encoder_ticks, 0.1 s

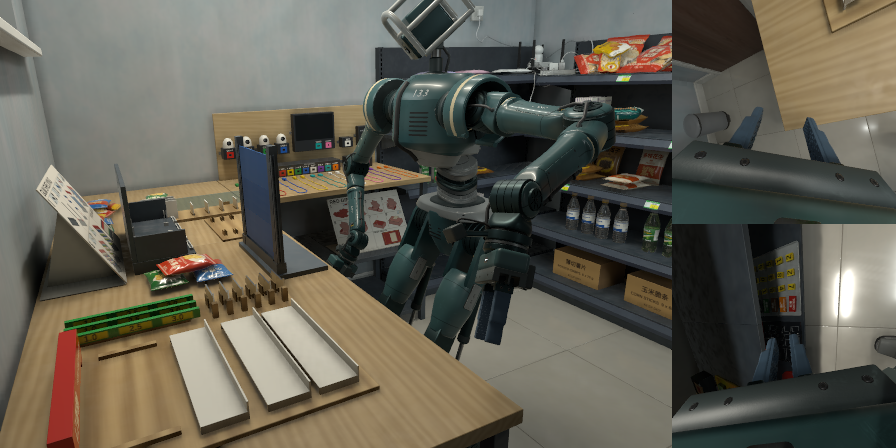R joints 1 47 -73 87 -27 -48 1, 259 -304 557, 52 -15 -84, -85 -15 -50, 17. L joints 18 88 -34 74 -97 46 -43, 433 686 908, 42 24 -87, -43 -79 -43, 57. Torso joints 412. Base. Camera 897 1170 1274, -40 -87 -28, -90 43 -4
2059,2582,1217,3043,1742,1502,2060,17,2252,3049,1662,2889,943,2572,1564,57,412,0,0,2048

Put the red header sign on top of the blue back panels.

2059,2582,1217,3044,1742,1503,2060,17,2281,3020,1680,2860,883,2565,1475,57,412,0,0,2048
